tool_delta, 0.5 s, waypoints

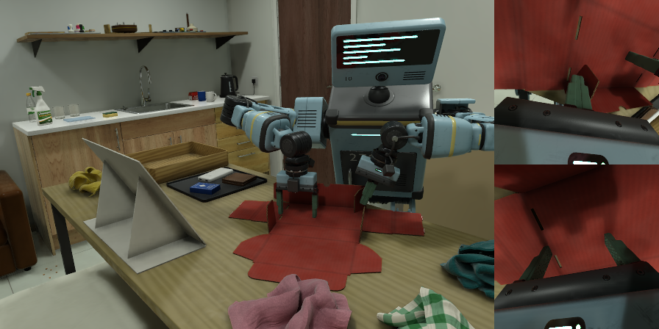R 125 460 1086, 0 100 -1, 93 0 -38, 94. L 319 427 1065, -33 94 12, -88 -35 33, 0. Base. Camera 475, -2 27 96, 100 6 0

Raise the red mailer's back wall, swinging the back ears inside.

R502498512501501499501 L574465484521507502500 B500500500
